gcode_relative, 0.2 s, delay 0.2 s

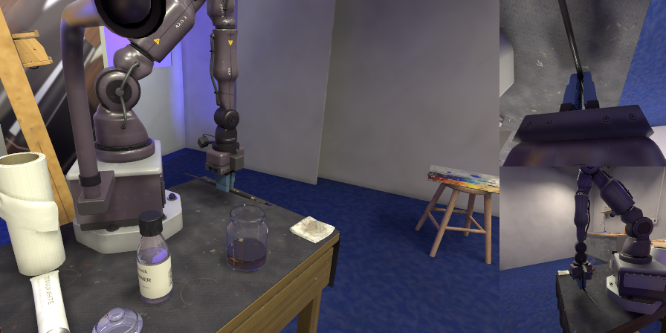R 234 61 54, -2 2 -100, 78 62 0, 7. Camera 86 -730 408, 25 90 -35, 97 -25 3

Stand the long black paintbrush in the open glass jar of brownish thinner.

G91 G1 X5.6 Y-14.0 Z25.1 A3.7 B3.6 C6.2 S0.0
